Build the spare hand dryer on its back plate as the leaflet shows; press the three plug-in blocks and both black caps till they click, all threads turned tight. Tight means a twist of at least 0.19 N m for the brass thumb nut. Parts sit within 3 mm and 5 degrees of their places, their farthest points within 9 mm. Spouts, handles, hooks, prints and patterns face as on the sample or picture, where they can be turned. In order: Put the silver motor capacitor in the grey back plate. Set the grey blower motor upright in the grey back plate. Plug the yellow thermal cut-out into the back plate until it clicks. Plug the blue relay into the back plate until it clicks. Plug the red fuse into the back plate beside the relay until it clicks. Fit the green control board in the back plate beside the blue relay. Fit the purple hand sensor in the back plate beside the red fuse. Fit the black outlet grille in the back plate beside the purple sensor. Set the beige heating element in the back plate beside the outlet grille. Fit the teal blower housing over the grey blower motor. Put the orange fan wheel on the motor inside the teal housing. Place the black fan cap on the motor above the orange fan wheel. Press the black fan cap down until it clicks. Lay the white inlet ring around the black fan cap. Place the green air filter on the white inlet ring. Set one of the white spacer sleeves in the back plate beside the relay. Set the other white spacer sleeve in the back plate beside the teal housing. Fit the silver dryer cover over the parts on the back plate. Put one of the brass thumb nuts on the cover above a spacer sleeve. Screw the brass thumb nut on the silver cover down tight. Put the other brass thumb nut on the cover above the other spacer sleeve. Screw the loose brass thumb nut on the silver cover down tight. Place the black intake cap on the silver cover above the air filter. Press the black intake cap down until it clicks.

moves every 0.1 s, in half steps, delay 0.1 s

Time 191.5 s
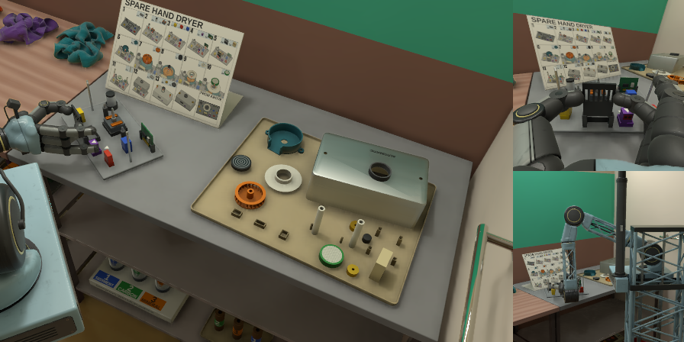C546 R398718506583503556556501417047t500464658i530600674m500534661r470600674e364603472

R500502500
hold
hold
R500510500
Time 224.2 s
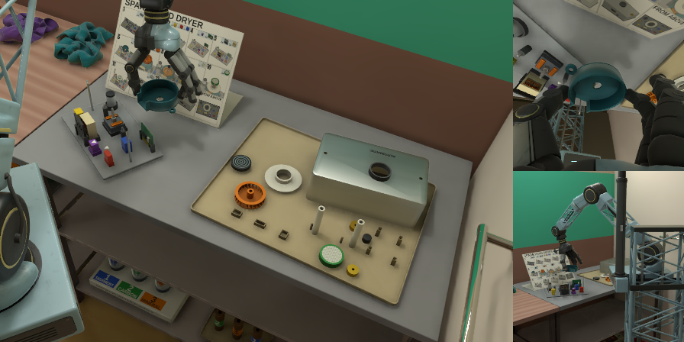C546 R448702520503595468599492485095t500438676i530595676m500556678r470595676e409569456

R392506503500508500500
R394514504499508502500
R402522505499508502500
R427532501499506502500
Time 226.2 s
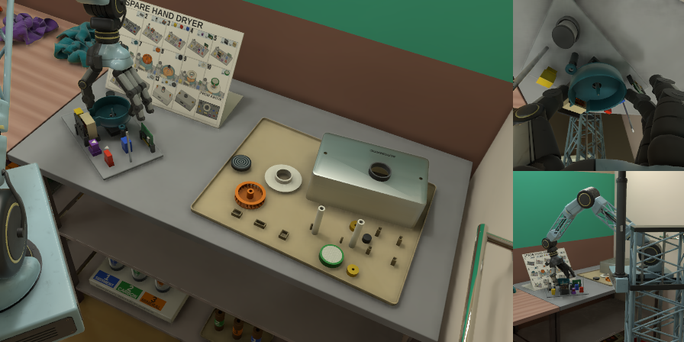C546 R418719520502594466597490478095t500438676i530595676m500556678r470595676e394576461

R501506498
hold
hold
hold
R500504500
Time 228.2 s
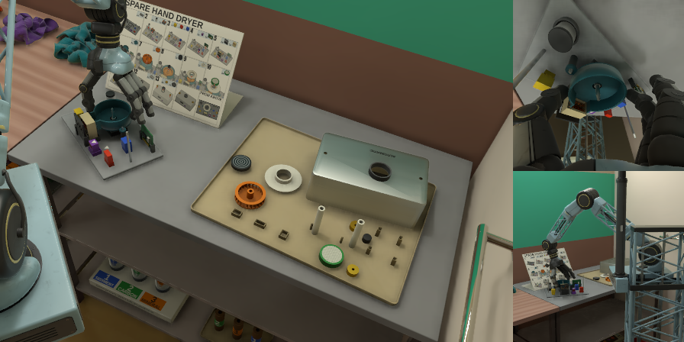C546 R418722520502594466597490478103t500434676i530596676m500561678r470595676e394577462

Rt500493500i500517491m500508500r500517491
Ri500516490r500516490
Ri500515489r500515490
Ri500512491m500501500r500513491
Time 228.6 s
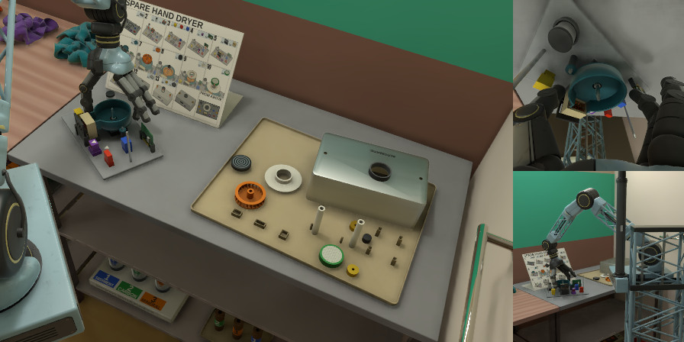C546 R418722520502594466597490478118t500427676i530612667m500568678r470611668e394577462

Rt500501499i500509493r500509493
Rt500502499r500504496
R500498500t500503499i500501499r500503497
R500484500t500502500r500504496
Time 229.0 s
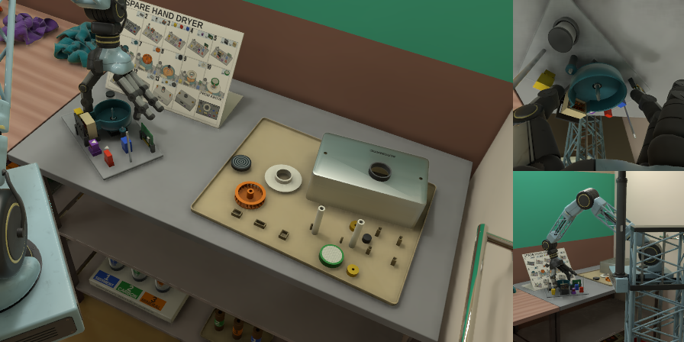C546 R418722520502594466597490478120t500426676i530624658m500569678r470621660e394577462

R501470498r500503497
R501466498i500502498
R499472497
R500484500r500503497
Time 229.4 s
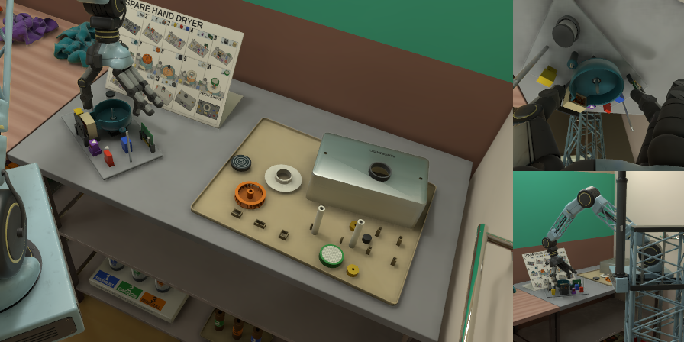C546 R418717520502594467597490478118t500428676i530623659m500569678r470620661e394575460

hold
Rr500503497
R500500500r500503497
R501496498t500502500i500502498m500498500r500506495
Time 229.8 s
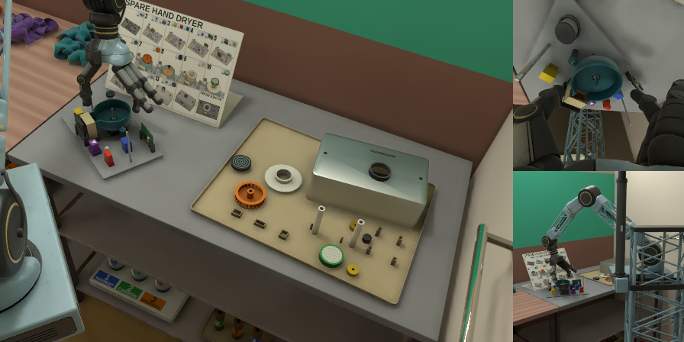C546 R418715520502594467597490478118t500428676i530623659m500569678r470619662e394574459

R503480497t500505500m500494500
R512464491500502500500t500509500m500491500
R539460474504504499500t500511500i500502498m500489500
R569468457507506498500t500509500m500488500
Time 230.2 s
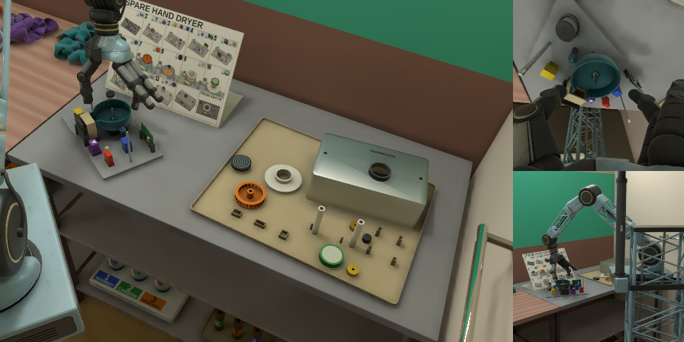C546 R419712519502594467597490478109t500432676i530622659m500564678r470623658e395572457

R591480444508506496500t500507500m500488500
R594488441508506496500t500505500m500488500
R597494440510506497500t500506500m500489500
R597496438510506497500t500508500m500488500
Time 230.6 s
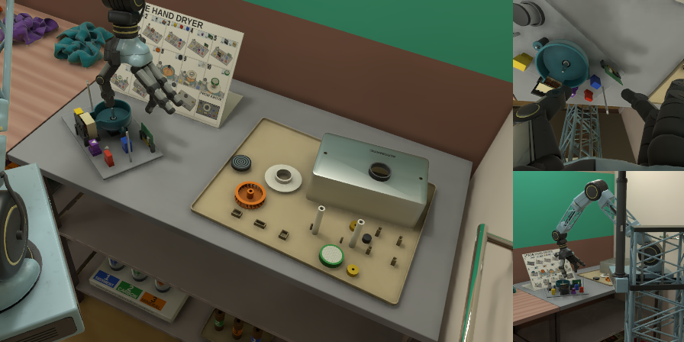C546 R435707510502596472596490473087t500441676i530622660m500550678r470624657e401563449

R597498438510506497500t500509500m500488500
R597500440510506497500t500509500m500488500
R597500438510506497500t500510500m500489500
R597498438510508497500t500511500m500489500
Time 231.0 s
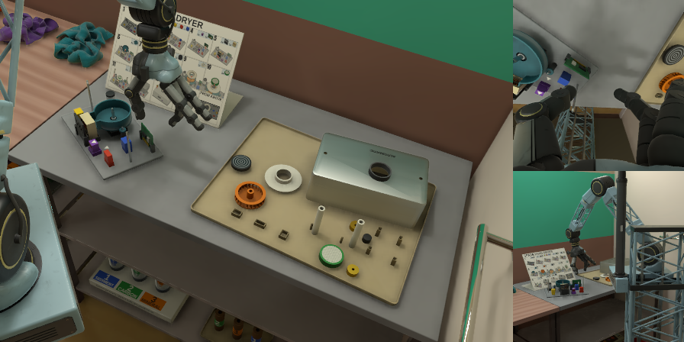C546 R455707498502598478594491468064t500449676i530622660m500537678r470624657e410558443

R597498440510508497500t500512500m500489500
R599498440510506497500t500512500m500495500
R599498438508506496500t500512500m500495500
R597498438510506497500t500512500m500497500
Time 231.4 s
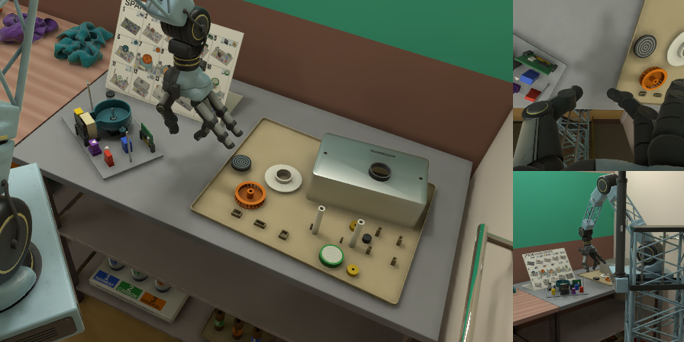C546 R475707485502599485593492463040t500461676i530622660m500525678r470624657e420554436

R595502439510508497500t500512500m500497500
R595506439510508497500t500507498i500502498m500489497r500499501
R593512443509506499500t500501500i500503497m500499500r500500499e552504485
R588522445509506499500t500502500e557510489
